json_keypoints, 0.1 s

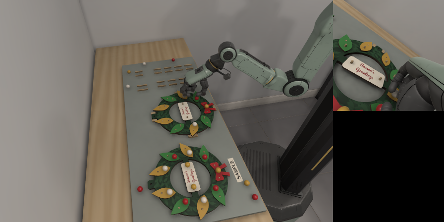R 546 112 910, 5 2 -100, 93 35 6, 12, tips 23 34 128, 23 79 130, 8 52 89, -13 48 79. Base. Camera 410 901 1636, 23 -65 -72, -95 -30 -3
{"arm": {"points": [539.8, 109.0, 1029.8, 530.8, 105.8, 909.1, 561.0, 117.2, 910.9], "thumb": [22.8, 34.1, 128.3], "index": [23.3, 79.0, 130.5], "middle": [8.3, 52.0, 89.0], "ring": [-13.4, 48.5, 79.4]}, "base": [0.0, 0.0, 0.000]}

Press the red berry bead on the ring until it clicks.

{"arm": {"points": [542.5, 110.4, 1025.7, 534.7, 107.8, 904.9, 564.7, 119.0, 907.0], "thumb": [22.8, 34.2, 128.3], "middle": [8.3, 52.1, 88.9], "ring": [-13.4, 48.8, 79.8]}}
